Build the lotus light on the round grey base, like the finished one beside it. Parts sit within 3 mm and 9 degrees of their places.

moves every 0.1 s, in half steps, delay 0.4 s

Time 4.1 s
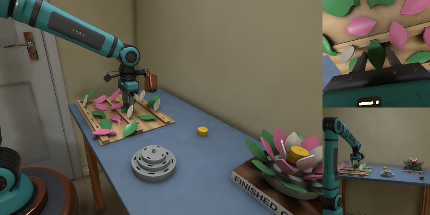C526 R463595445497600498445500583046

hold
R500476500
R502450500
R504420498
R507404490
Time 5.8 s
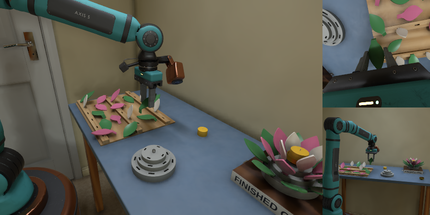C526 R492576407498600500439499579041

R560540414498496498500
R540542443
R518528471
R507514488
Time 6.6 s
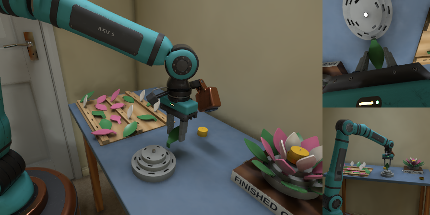C526 R513586377500600500434500575041

R496506500
R496510500
R496510500500500498500
R498512500
R498512500
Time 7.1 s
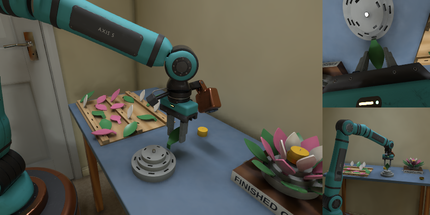C526 R513587377500600500434500575041

R496514498
R496514498
R496516498
R496516500
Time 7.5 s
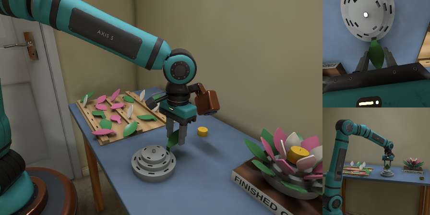C526 R512590377501600500434501575041

R496512500
hold
hold
R496500500500500500516
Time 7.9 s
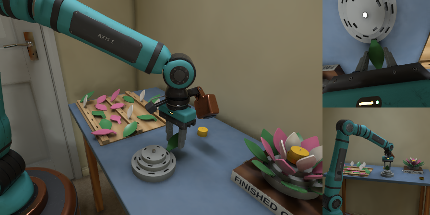C526 R512593377501600500434501575041

hold
hold
hold
hold
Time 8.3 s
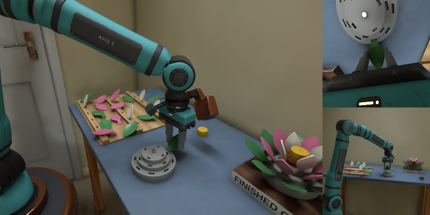C526 R512594377501600500434501575055

hold
R498476500
R498456502
R492442505
R483442511
R469452520504496498500
R456466529510492495503
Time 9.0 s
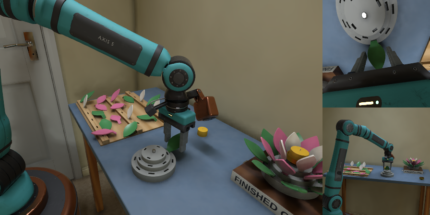C526 R512592377501600500434501575057

R439482544519486489500
R426492557529480482500
R405506576544470469500
R388514589555462458500
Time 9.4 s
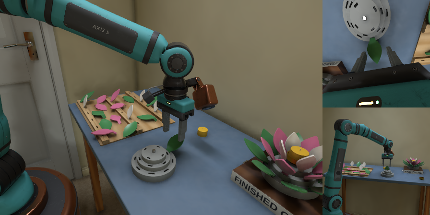C526 R509583379502600501433500575057

R377518596559460450500
R380518592553464449500
R401518576541474461500
R424514553526484474500
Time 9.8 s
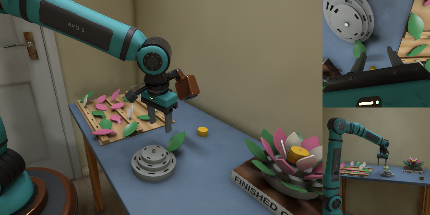C526 R496583390513597522423496564060

R456508531515492487500
R479502515506496494500
hold
hold
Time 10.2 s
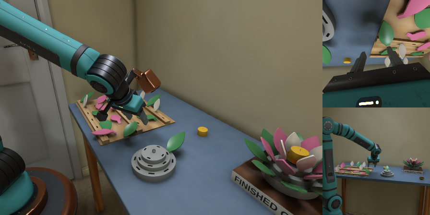C526 R477586405530580552412503547060

hold
R498514498
R498530498
R498546500
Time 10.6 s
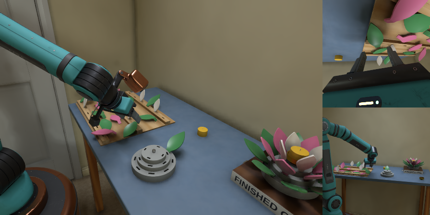C526 R473587408532577556411504545060

R498548500
R498542500
R498532500
R498518500
R498506500
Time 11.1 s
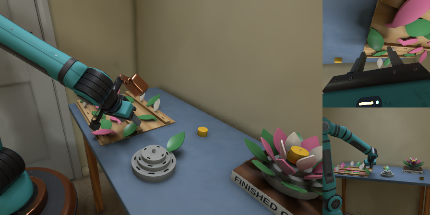C526 R473593408531577556411504545060

hold
hold
R498498500500500500479
hold
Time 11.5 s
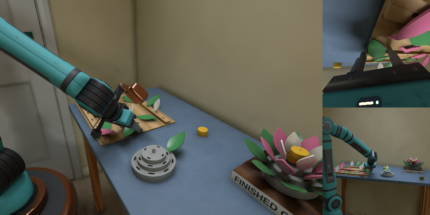C526 R473598408531577556411504545060

hold
hold
hold
hold
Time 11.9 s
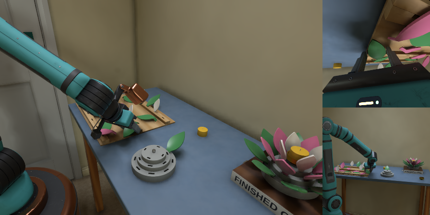C526 R473598407532577556411504545047

hold
R496496502
R496480500500498500508
R496460494500500502500
